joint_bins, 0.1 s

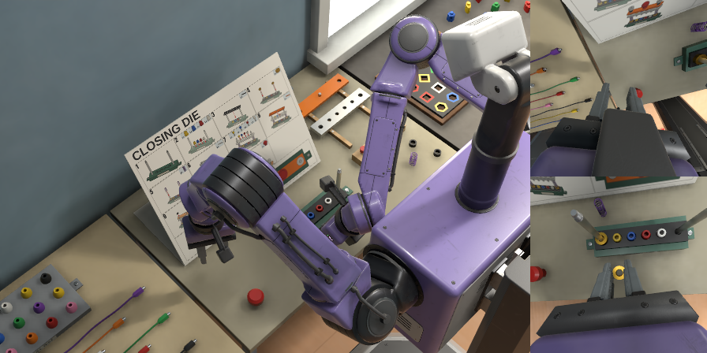R joints 103 0 56 123 -101 -83 -26, 334 34 61, 47 5 -88, 8 -100 -1, 22. L joints 148 15 4 120 -20 -36 0, 430 263 132, 0 0 -100, -50 -87 0, 33. Torso joints 698. Base. Camera -234 704 1496, 43 -39 -81, -69 -72 -2

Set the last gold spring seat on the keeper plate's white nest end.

140 136 129 126 154 122 145 32 128 128 128 128 128 128 128 90 128 128 128 128
